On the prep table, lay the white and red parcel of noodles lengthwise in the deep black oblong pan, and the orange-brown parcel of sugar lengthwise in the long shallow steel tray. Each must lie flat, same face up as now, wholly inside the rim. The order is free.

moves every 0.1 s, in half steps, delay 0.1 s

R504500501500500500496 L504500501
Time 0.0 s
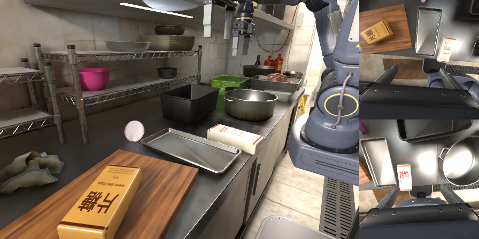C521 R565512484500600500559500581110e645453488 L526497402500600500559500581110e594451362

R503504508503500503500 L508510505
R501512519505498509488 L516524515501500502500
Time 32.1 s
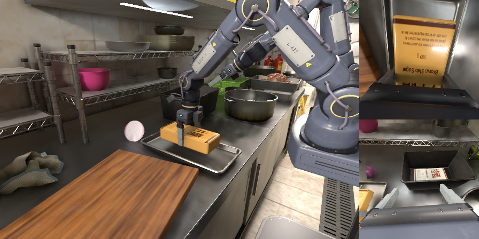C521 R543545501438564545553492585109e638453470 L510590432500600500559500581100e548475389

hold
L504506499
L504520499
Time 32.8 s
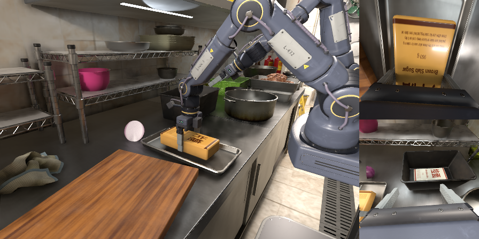C521 R543545501438564545553492585109e638453470 L510596432500600500559500581100e546479391

L504504501
L503498501
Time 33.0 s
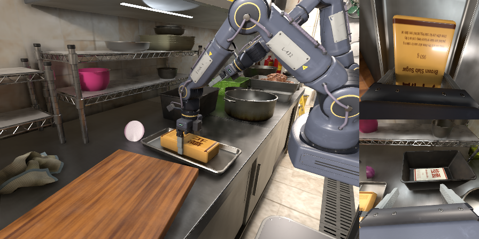C521 R543545501438564545553492585109e638453470 L510599431500600500559500581100e545480392

hold
hold
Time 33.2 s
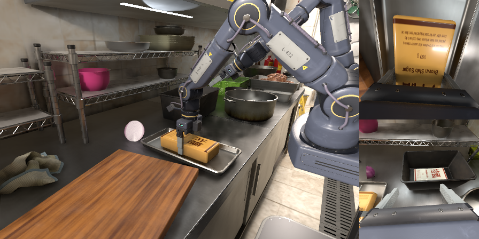C521 R543545501438564545553492585109e638453470 L510599431500600500559500581100e545480392

L504494501
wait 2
L502494499
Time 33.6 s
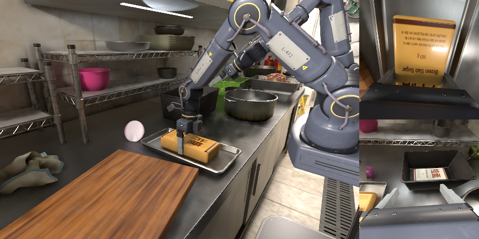C521 R543545501438564545553492585109e638453470 L510599431500600500559500581100e545480392

L502500499500500500510
hold
hold
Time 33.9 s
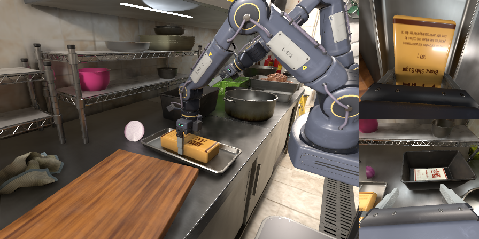C521 R543545501438564545553492585109e638453470 L510599431500600500559500581100e545480391

hold
hold
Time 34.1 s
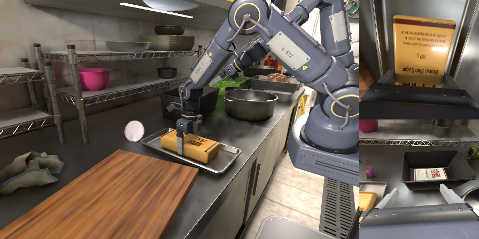C521 R543545501438564545553492585109e638453470 L510599431500600500559500581100e545480392

hold
L503494501
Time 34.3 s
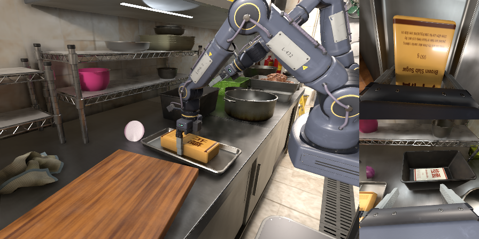C521 R543545501438564545553492585109e638453470 L510599431500600500559500581110e545480392

L503478501
L504456499
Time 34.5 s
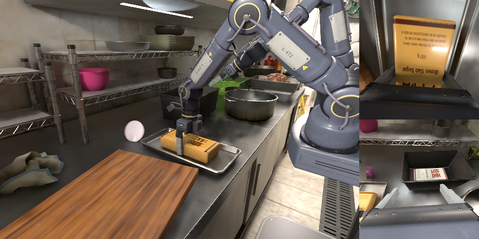C521 R543545501438564545553492585109e638453470 L510599432500600500559500581110e545480391

L505430496
L511412490
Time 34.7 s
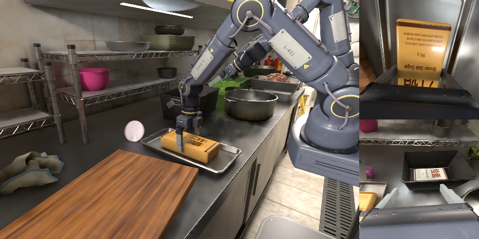C521 R543545501438564545553492585109e638453470 L510594431500600500559500581110e547478390

L521406475
L531412461
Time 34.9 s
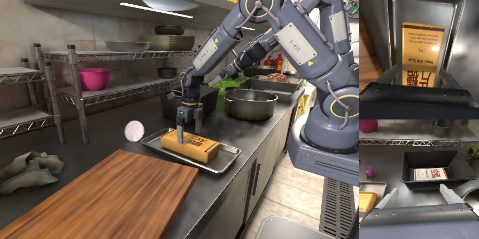C521 R543545501438564545553492585109e638453470 L511584430500600500559500581110e551472387

L535418455
L535428455
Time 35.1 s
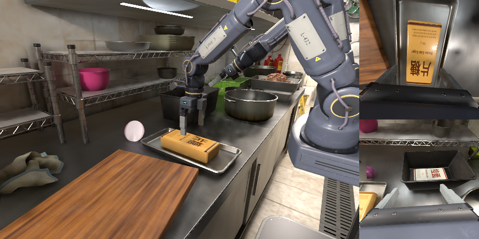C521 R543545501438564545553492585109e638453470 L514574426500600500559500581110e558466382

L526450467
L518470480
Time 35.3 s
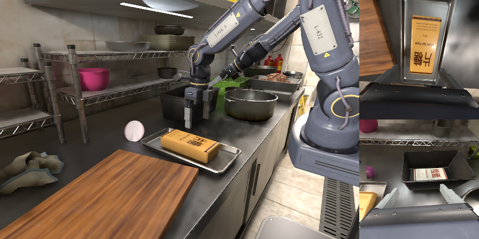C521 R543545501438564545553492585109e638453470 L517566421500600500559500581110e565461376

L509486490
hold
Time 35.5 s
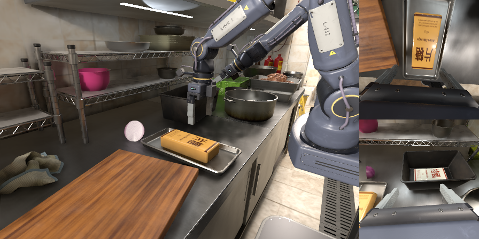C521 R543545501438564545553492585109e638453470 L519562419500600500559500581110e569459374

L503500501
hold
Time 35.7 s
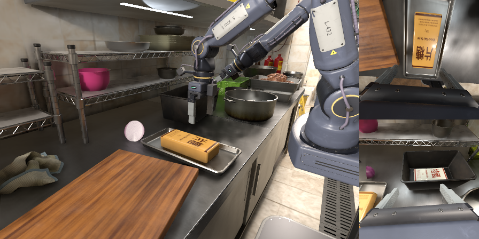C521 R543545501438564545553492585109e638453470 L519562419500600500559500581110e569459374

hold
hold
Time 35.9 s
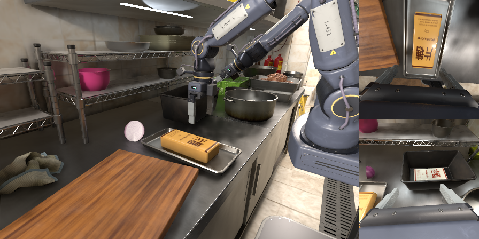C521 R543545501438564545553492585109e638453470 L519562419500600500559500581110e569459374

hold
hold
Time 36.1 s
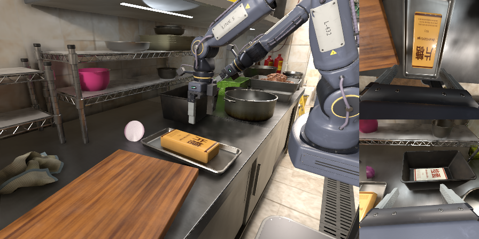C521 R543545501438564545553492585109e638453470 L519562419500600500559500581110e569459374

hold
hold
